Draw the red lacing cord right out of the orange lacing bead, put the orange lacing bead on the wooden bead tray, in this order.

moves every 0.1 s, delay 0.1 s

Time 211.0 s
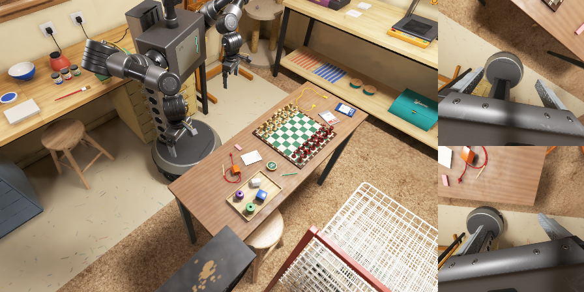C552 R461712413500600500453500412110e403623435 L513717523500600500453500412110e533623579

hold
B502500496
B507500487
B514500474
R500501498 B522499460
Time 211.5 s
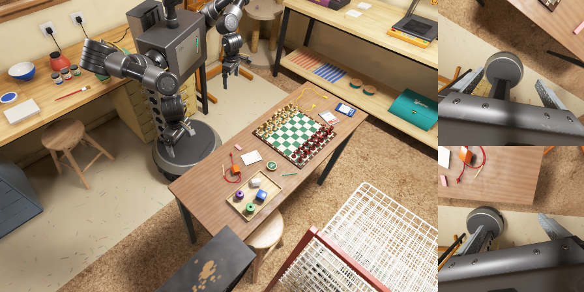C552 R458712412500600500451500413110e402623434 L514717520500600500451500413110e534623576

B528499448
R499501498 B533498440
L499500499 B537498433
B540497427
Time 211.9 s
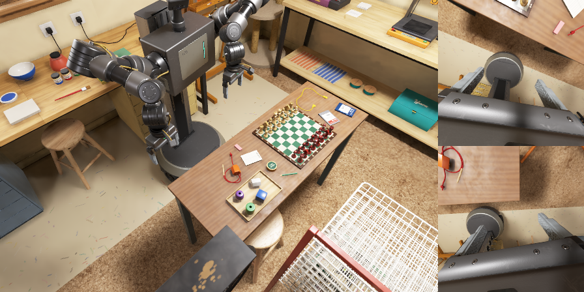C552 R442712402500600500438500422110e392623434 L515717500500600500438500422110e543623555

B541497425
B542497425
B541497427
B539497430
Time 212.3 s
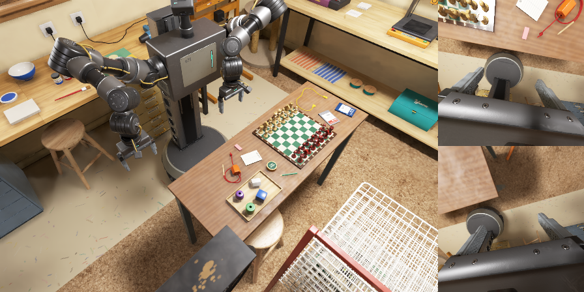C552 R419712394500600500422500438110e377623436 L512717472500600500422500438110e552623520

B535498438
B529498448
B524499457
B517499469
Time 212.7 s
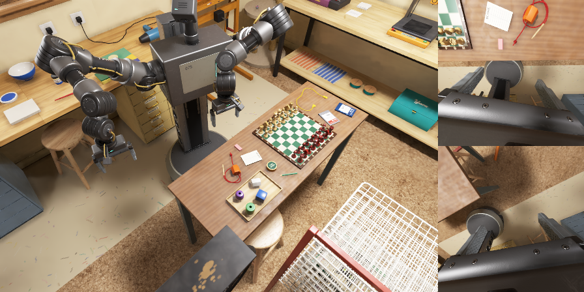C552 R400712390500600500412500453110e365623440 L505718451500600500412500453110e552623490

R501499501 B510499482
R502499501
L501499502
hold
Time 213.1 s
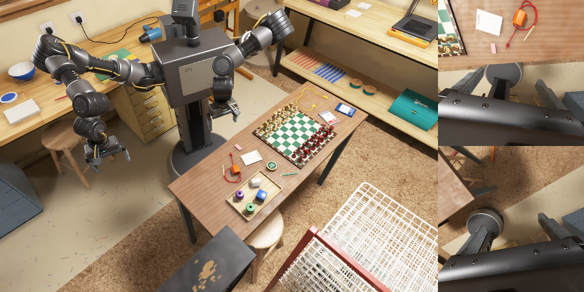C552 R395712390500600500410500457110e362623441 L503718446500600500410500457110e551623480

hold
hold
B500500500
hold
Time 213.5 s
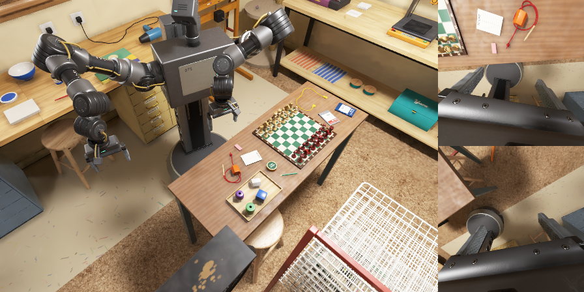C552 R395712390500600500410500457110e362623441 L503717446500600500410500457110e552623480

R499500501500498499500
R497500501499496498500
R495501501499493496500
R493503502499490494500
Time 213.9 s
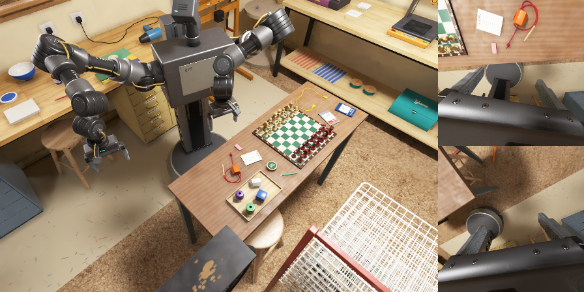C552 R394712390502600499412502453110e360624442 L503717447500600500410500457110e552623480

R493504502498488493500
R493505502497485492500
R494507503496482491500e473522510
R496509503495480490500e471527510
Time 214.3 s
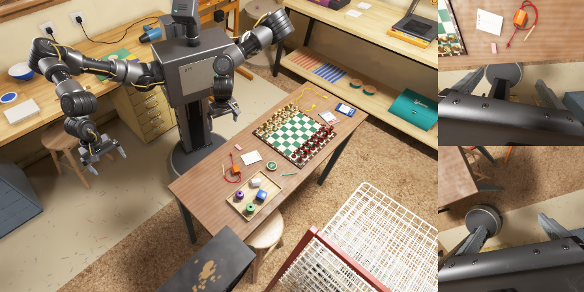C552 R391714391513599498423509436110e352629445 L503717447500600500410500457110e552623480

R498511503494477489500e471530510
R501513503492475488500e472534510
R507514503490473487500e473538509
R512516502488470486500e476543505
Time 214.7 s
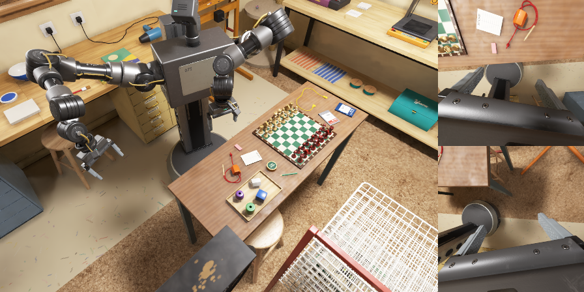C552 R391719392531595496452512413110e340641450 L503717447500600500410500457110e552623480

R518516501485468486500e479546502
R524516500483467486500e483549498
R530514500480465485500e489550494
R536512500478465485500e493551491
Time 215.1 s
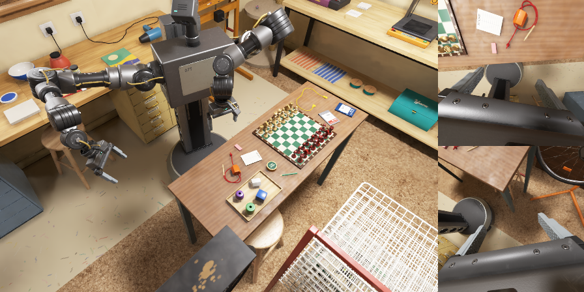C552 R399726393553585496498496400110e331661450 L503717447500600500410500457110e552623480

R543510500476464485500e498552485
R550507501475465485500
R556504503473464485500e512550474
R559499506473466486500e518542471
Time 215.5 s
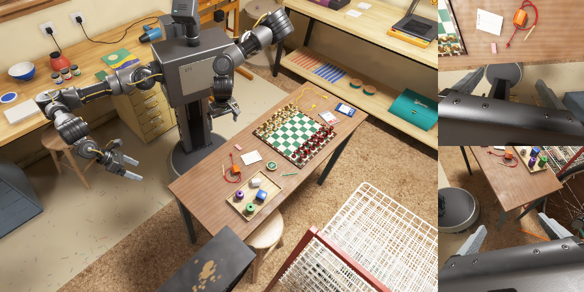C552 R419730394572570502543459420110e330683444 L503717447500600500410500457110e552623480

R560495509473467488500e524535469
R559492511474469489500e528527467
R556490513475471489500e530520467
R554487515475471490500e533514467
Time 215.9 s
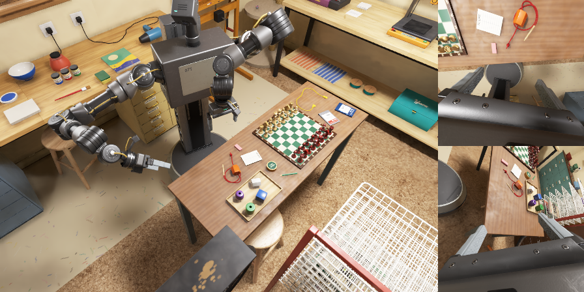C552 R444727398580559514560426469110e340698431 L503717447500600500410500457110e552623480

R549486517475473491500e533509469
R544485517477475492500e532503472
R539486517479478493500e530499475
R533487516481480494500e528495478
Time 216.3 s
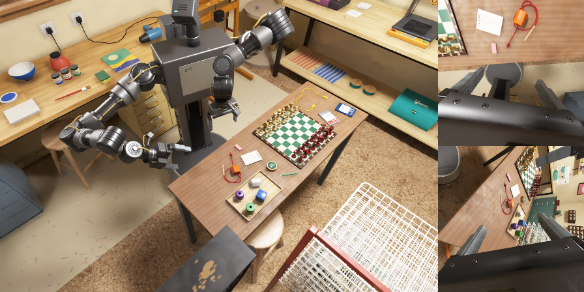C552 R464722405579555526552417519110e355702418 L503717447500600500410500457110e552623480

R527489515483483495500e524496483
R522491512486486495500e520495486
R516494510490489497500e515495490
R511495507493492498500e511495493
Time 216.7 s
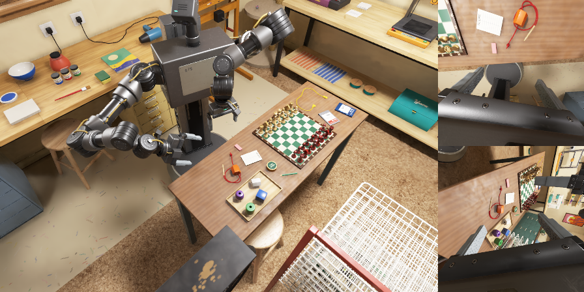C552 R475718411577556532537421549110e366701410 L503717447500600500410500457110e552623480

R506497504496496499500
R502498502
hold
R500500500
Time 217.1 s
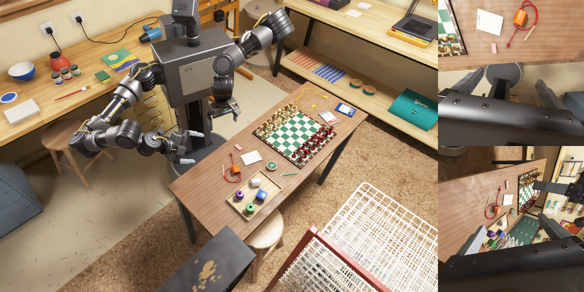C552 R477716413575557533533423555110e369699408 L503717447500600500410500457110e552623480

hold
R500500500498498499489 L500500500500498500493
R500499500489492495500 L500500500500486500500
R500500500479485491479 L500500500500473500491
R500500500469477487500 L501500500500459500500
